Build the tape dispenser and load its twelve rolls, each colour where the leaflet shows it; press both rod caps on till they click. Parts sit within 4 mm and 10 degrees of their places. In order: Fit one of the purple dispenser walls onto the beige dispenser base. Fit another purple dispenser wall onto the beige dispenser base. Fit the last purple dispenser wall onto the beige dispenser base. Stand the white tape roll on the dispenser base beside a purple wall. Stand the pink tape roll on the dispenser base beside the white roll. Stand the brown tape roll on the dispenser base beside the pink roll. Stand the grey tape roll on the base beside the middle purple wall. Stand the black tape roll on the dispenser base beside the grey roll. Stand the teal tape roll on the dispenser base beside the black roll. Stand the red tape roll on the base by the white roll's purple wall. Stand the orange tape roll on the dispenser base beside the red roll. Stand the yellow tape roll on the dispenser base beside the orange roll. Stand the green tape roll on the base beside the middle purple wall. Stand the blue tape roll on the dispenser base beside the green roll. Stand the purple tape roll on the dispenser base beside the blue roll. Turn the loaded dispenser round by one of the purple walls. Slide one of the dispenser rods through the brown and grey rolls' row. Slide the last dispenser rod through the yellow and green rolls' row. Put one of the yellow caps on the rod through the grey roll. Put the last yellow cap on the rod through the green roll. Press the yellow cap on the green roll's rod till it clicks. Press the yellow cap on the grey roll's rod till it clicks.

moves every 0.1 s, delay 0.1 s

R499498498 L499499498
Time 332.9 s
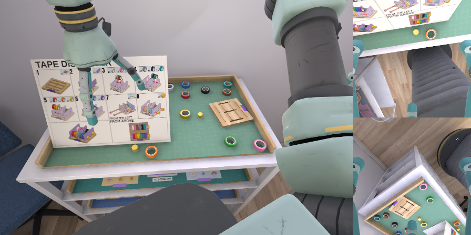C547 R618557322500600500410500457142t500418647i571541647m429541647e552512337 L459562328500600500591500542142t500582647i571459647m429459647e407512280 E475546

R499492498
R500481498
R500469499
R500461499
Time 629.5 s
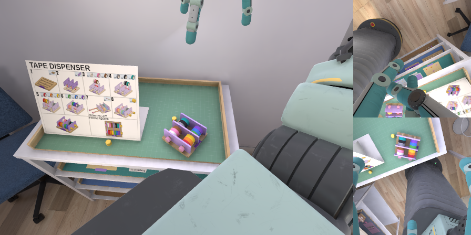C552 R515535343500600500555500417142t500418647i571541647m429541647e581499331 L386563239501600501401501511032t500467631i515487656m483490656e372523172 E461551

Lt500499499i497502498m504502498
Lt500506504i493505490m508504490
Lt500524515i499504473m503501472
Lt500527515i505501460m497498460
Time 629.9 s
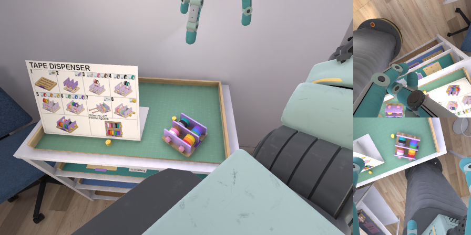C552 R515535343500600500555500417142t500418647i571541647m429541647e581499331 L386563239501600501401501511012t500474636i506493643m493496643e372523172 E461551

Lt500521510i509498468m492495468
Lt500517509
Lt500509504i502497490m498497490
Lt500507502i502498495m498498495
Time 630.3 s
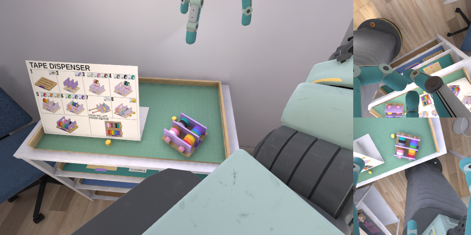C552 R515535343500600500555500417142t500418647i571541647m429541647e581499331 L386563239501600501401501511011t500494645i515492611m485492611e372523172 E461551

Rt500502500i497498500m503498500
Rt500507501i491495502m509495502
Rt500526506i474485506m526485506
Rt500541506i472484504m528484504
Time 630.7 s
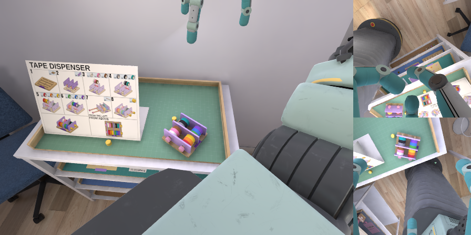C552 R515535343500600500555500417124t500429649i560535650m440535650e581499331 L386563239501600501401501511009t500500646i516490608m484490608e372523172 E461551

Rt500543502i472484502m528484502
Rt500546492i481489498m519489498
Rt500545481i486492496m514492496
Rt500542472i490494495m510494495
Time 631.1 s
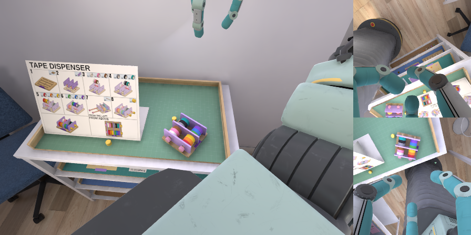C552 R515535343500600500555500417038t500490644i531518650m469518650e581499331 L386563239501600501401501511009t500500646i516490608m484490608e372523172 E461551

Rt500534465
Rt500525471
hold
Rt500505490
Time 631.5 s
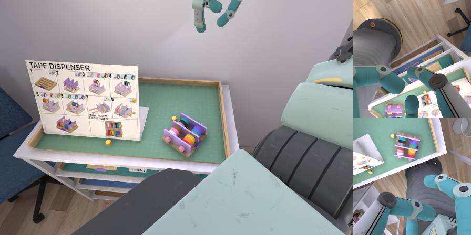C552 R515535343500600500555500417041t500528608i525514646m475514646e581499331 L386563239501600501401501510009t500500646i516490608m484490608e372523172 E461551

hold
Rt500500496
Rt500499497
R495506499501501500500e495506508
R486517498504503501500e490513516
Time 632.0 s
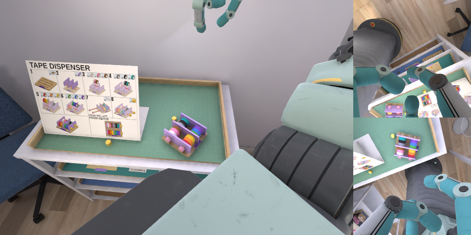C552 R515535343500600501555501416041t500528601i525514646m475514646e580500332 L386563239501600501401500511009t500500646i516490608m484490608e372523172 E461551

R476529497506506502500
R468538497508507502500t500500501
R464543497508508502500
R462544496509508503500t500500501
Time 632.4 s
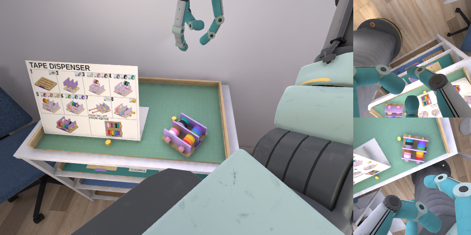C552 R504548342499600510548509413041t500528601i525514646m475514646e573505339 L386563239501600500401500510009t500500646i516490608m484490608e372523172 E461551

R462544496509509503500t500500501
R462544495509509503500
R462545496509509503500
R462545496509508503500
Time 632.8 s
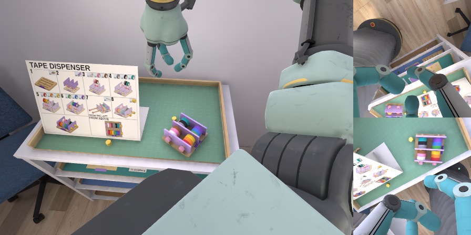C552 R489565341498598521537521410041t500528602i525514646m475514646e559508346 L386563239501600501401500511009t500500646i516490608m484490608e372523172 E461551

R462545497509508503500
R462545497509508503500e444511511
R463545496510509503500
R463545496510509503500
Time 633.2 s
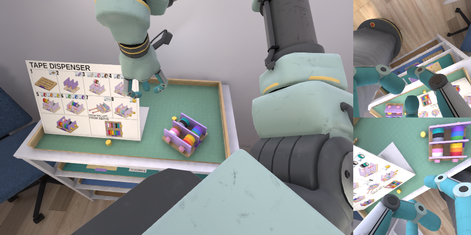C552 R475583341498594533527532409041t500528602i525514646m475514646e538512350 L386563239501600500401500510009t500500646i516490608m484490608e372523172 E461551

R462545496510509503500
R462545497509508504500
R462545497509508503500e438524493
R463545497509508503500e439526489
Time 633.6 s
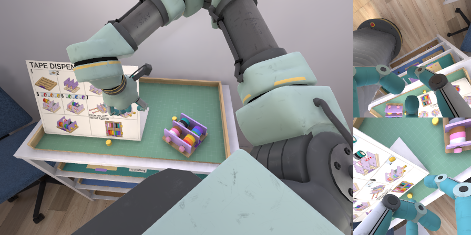C552 R460600340499590544516544412041t500528602i525514646m475514646e515521350 L386563239501600501401501511009t500500646i516490608m484490608e372523172 E461551

R463545497509508503500
R463545497509508503500
R463545497510508503500
R463545497510508503500
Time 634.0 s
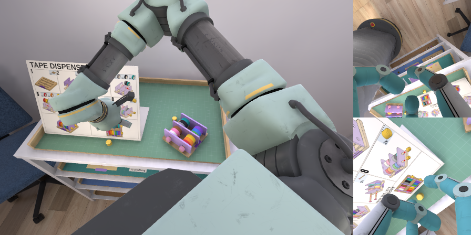C552 R446617339502584555505555416041t500528602i525514646m475514646e493533344 L386563239501600501401501510009t500500646i516490608m484490608e373523172 E461551

R463544497509508503500
R465543497508508503500
R474539497506506503500
R486533498504503502500
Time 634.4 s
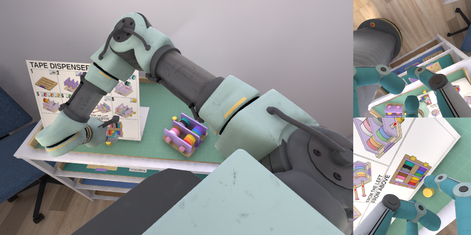C552 R432634339506578563495563423041t500528602i525514646m475514646e477548334 L387564239501600501401501510009t500500646i516490608m484490608e373523172 E461551

R495521500
R500510500
hold
hold
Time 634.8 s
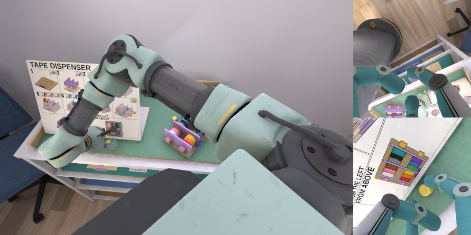C552 R431640339505577564494564424041t500528602i525514646m475514646e475554332 L387563239501600501401501511009t500500646i516490608m484490608e373523172 E461551

hold
hold
hold
hold
R502498501
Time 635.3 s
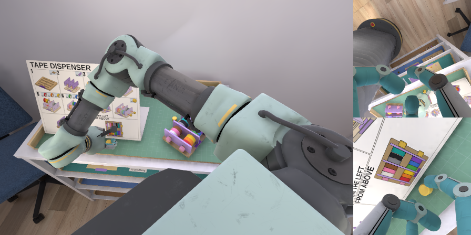C552 R431640339505577564494564424041t500528602i525514646m475514646e476554333 L387563239501600501401501510009t500500646i516490608m484490608e373523172 E461551

hold
R502498501
hold
hold
hold
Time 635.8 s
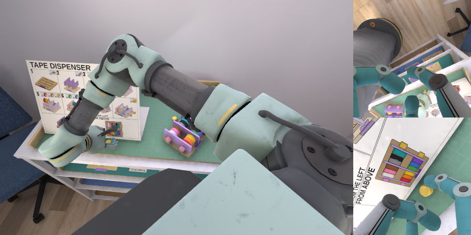C552 R431640339505577564494564424041t500528602i525514646m475514646e476553333 L387563239501600501401501511009t500500646i516490608m484490608e373523172 E461551

R500506500
R499513500
R499518500
R500517500
R501511500
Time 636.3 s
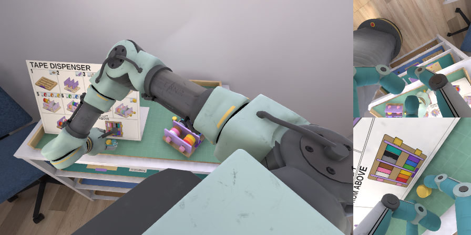C552 R430645339505577564494564424041t500528602i525514646m475514646e475558332 L387563239501600501401501510009t500500646i516490608m484490608e373523172 E461551

hold
hold
hold
Ri496498501m504498501
hold
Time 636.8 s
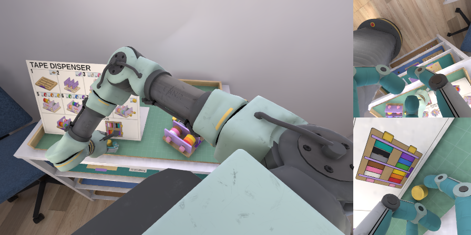C552 R430647339505577564494564424041t500528602i525514646m475514646e475559332 L387563239501600501401501510009t500500646i516490608m484490608e373523172 E461551

hold
Ri496498501m504498501
Ri496498500m504498500
Ri495497500m505497500
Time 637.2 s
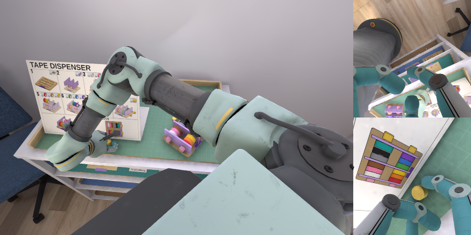C552 R430647339505577564494564424034t500528602i520512648m480512648e475559332 L387563239501600501401501511009t500500646i516490608m484490608e373523172 E461551

Ri495497499m505497499
Ri495497499m505497499
Ri494497498m506497498
Ri493498498m507497498
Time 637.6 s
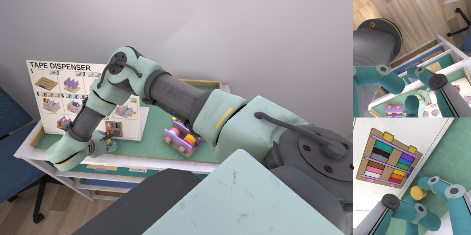C552 R430647339505577564494564424028t500528602i517509648m483509648e475559332 L387563239501600501401501511009t500500646i516490608m484490608e373523172 E461551

Ri491499497m508498497
Ri490500497m509499497
Ri489500496m510500497
R501496500i489501496m511501496
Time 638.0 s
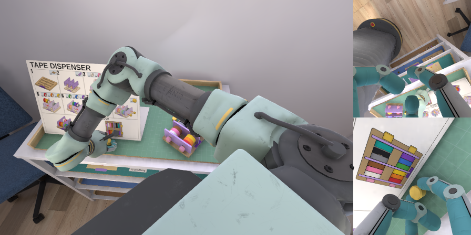C552 R430647339505577564494564424027t500528602i516508648m484508647e475559332 L387563239501600501401501510009t500500646i516490608m484490608e373523172 E461551

R502485499
R505472500499501501500
R519465503494502504500
R536466506488504507500 L504499501500501499500
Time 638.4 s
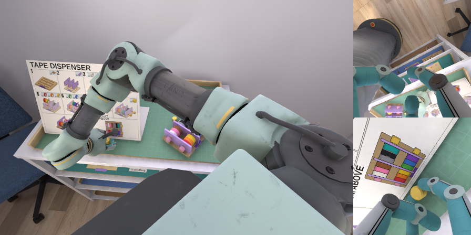C552 R431641339505577563493564423027t500528602i516509648m484510648e478553335 L387563239501600501401501510009t500500646i516490608m484490608e373523172 E461551

R551471510482505510500 L513503509500504495500
R557475511479506512500 L524507519501509491500
R560477512478506513500e595492544 L535512528502513485500
R561478511478507513500 L543514533502514481500
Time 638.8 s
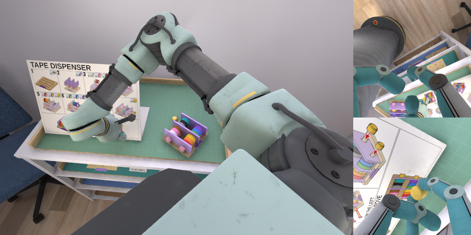C552 R449631342497590544480543412028t500528602i516510648m484510648e508547353 L392565243508600501402508518009t500500646i516490608m484490608e371524178 E461551

R561478510478506512500 L548514533503513478500
R561479510478506512500 L551512532504511476500
R561479511478506512500 L553509531504508475500e492515536
R561479511478507512500 L554506531503506474500
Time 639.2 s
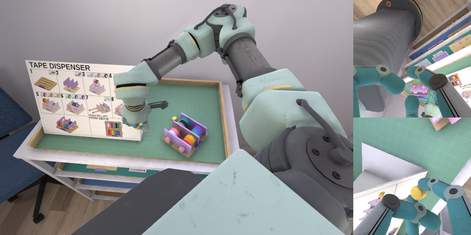C552 R470623345484597518469512406027t500528602i516510648m484510648e548548358 L410571255536593501412534534009t500500646i516490608m484490608e367529190 E461551

R561479511478507513500 L554503532503502474500
R561482512478507512500 L553501533502499473500
R558492517476507511500 L552499534501496473500
R554503523475506510500 L551497535500494472500
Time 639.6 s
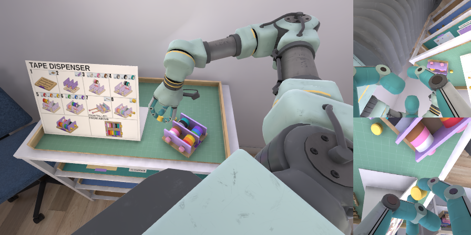C552 R492616348469595493461480410028t500528602i516510648m484510648e583551348 L430572267565576501429560537009t500500646i516490608m484490608e364537204 E461551

R546518530474505508500 L548496538499490472500
R539529535474505506500 L545496540497487472500e502534532
R533535535475504504500 L540498542495485474500e504532531
R530535534476504504500e474516515 L536500543493483476500
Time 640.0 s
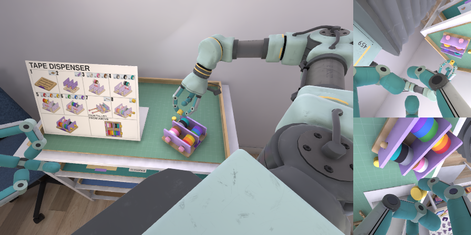C552 R508624360459584465459448425028t500528602i516510648m484510648e589555344 L449570282586550509450582527009t500500646i516490608m484490608e365549217 E461551

R527533530479503504500 L531504542491482479500
R524529527482503504500 L526506540489481481500
R520530521485502503500 L523513538488481483500
R511530511490502502500 L521521540484478485500
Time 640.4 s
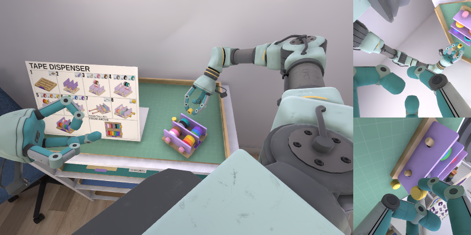C552 R518637370453569445459428444028t500528602i516510648m484510648e577564349 L460572299593528525470595507009t500500646i516490608m484490608e368559226 E461551

R502526501495501501500 L520529543481477486500
R498517497 L519538540478476489500
R499506497 L518546534477477492500
L518551527480480497500
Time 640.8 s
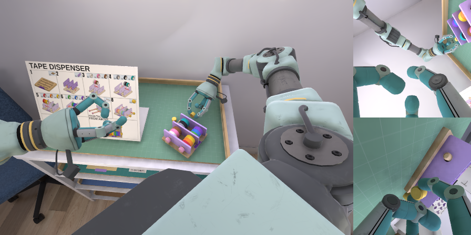C552 R520645372451564441460423450028t500528602i516510648m484510648e571570350 L468583315587521545488596476009t500500646i516490608m484490608e372562236 E461551

L517555522485483503500
L517557516492487510500
L516557512497490515500
L517557508500492518500e540476554
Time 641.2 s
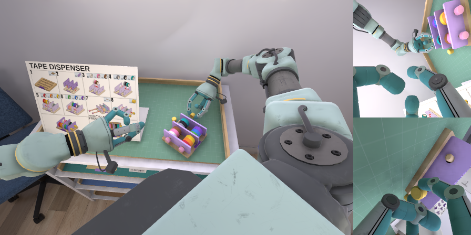C552 R520646372452564441460424450028t500528602i516510648m484510648e571570350 L474605324575534557491590458009t500500646i516490608m484490608e381555253 E461551

L518557506502493520500e550480555
L520556505503494520500
L521552505503494519500
L518546508502496513500e535528526
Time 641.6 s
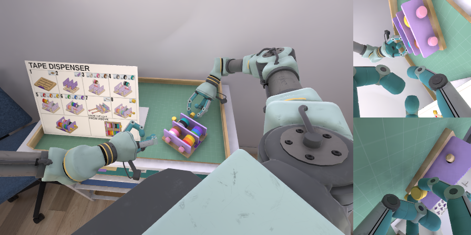C552 R520645372452565441460424450028t500528602i516510648m484510648e571570350 L481627327560549563473587459009t500500646i516490608m484490608e399552271 E461551

L515538510501498507500e519538511
L512530512
L511521512
L511511511
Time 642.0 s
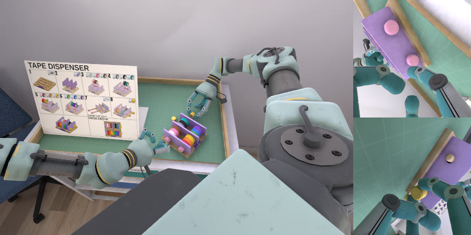C552 R520645372452565441459424450027t500528602i516510648m484510648e571569350 L486641331554553565466585459009t500500646i516490608m484490608e405564275 E461551

L509504509
L506499505
L502498501
hold
